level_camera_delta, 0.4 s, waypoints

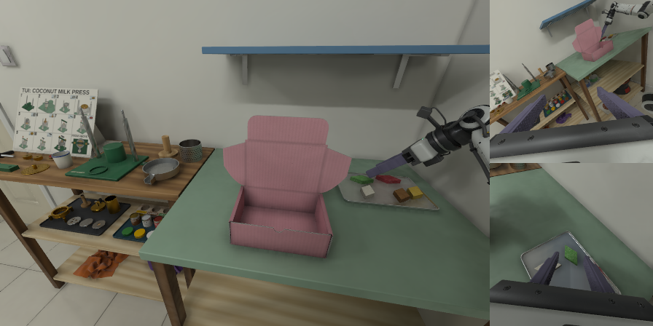R 429 330 575, -39 76 51, 79 0 61, 62. L -431 243 37, 46 33 83, 79 28 -55, 128. Base. Head -17 28. Camera 397, 0 47 88, 100 0 0

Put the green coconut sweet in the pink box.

R478539526500498500494 B500500500
